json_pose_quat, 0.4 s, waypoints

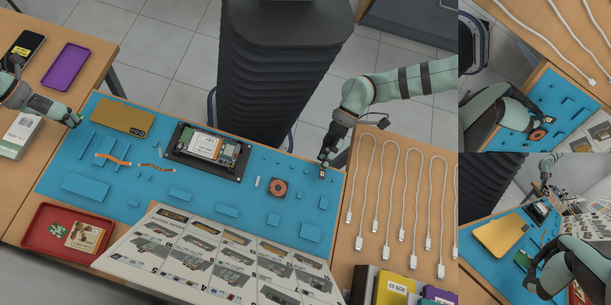R 301 -557 60, 2 4 -100, 37 93 4, 0, tips 15 30 90, 16 46 92, 5 36 56. L 431 64 40, 86 -51 -6, 9 4 99, 0, tips 14 -35 104, 15 -44 105, 5 -38 52. Base. Camera 647 -244 724, -36 10 -93, 7 99 8
{"right": {"position": [0.301, -0.557, 0.060], "rotation": [0.004, 0.191, 0.981, 0.022], "gripper": 0.000, "thumb": [0.015, 0.030, 0.090], "index": [0.016, 0.046, 0.092], "middle": [0.005, 0.036, 0.056]}, "left": {"position": [0.431, 0.064, 0.040], "rotation": [0.611, 0.616, 0.386, 0.315], "gripper": 0.000, "thumb": [0.014, -0.035, 0.104], "index": [0.015, -0.044, 0.105], "middle": [0.005, -0.038, 0.052]}, "base": [0.000, 0.000, 0.000]}

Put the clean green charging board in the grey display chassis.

{"right": {"position": [0.325, -0.402, 0.069], "rotation": [0.003, 0.191, 0.981, 0.025], "thumb": [0.016, 0.033, 0.088], "index": [0.017, 0.043, 0.091], "middle": [0.005, 0.036, 0.055]}, "left": {"position": [0.431, 0.065, 0.040], "thumb": [0.016, -0.043, 0.101], "index": [0.016, -0.034, 0.101]}}
